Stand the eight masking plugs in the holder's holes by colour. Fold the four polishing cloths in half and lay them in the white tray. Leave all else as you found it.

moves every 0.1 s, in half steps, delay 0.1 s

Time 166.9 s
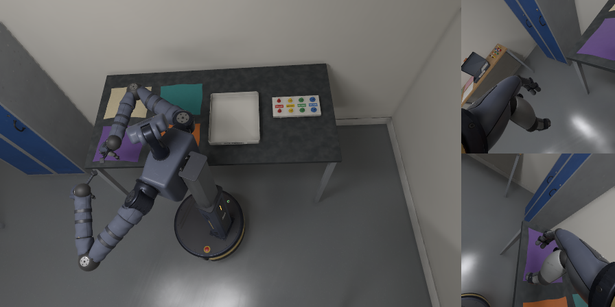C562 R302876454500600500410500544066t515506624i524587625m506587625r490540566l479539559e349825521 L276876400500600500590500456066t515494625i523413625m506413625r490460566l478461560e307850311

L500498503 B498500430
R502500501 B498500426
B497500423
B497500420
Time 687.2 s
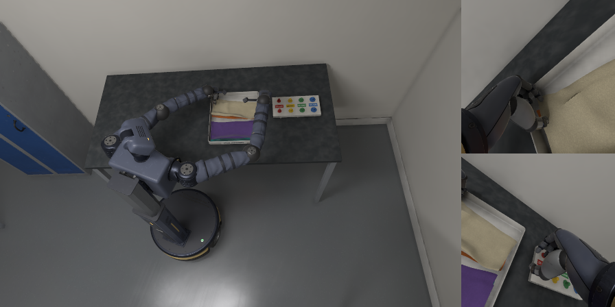C562 R512896541501599511511489599015t515526624i515567625m506544574r490540566l479539560e494858435 L436929578499600493487493401023t514488624i521442625m507457574r490460566l479461559e367866512

hold
L498508499
hold
hold
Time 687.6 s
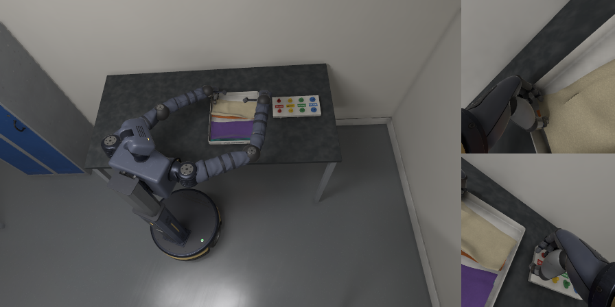C562 R512896541501599511511489599015t515526624i515567625m506544574r490540566l479539560e494858435 L436929577499600493487493401023t514488624i521442625m507457574r490460566l479461559e367866512

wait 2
L500506500
L500502500
L498496499496500499500
L498492499
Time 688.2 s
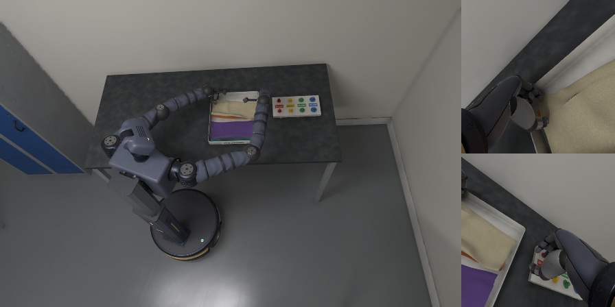C562 R513896541501599511511489599015t515526624i515567625m506544574r490540566l479539560e494858435 L436929577499600492488492401023t514488624i521442625m507457574r490460566l479461559e366866513

L500490500497500500500
L500492497
L501494493
L498496493
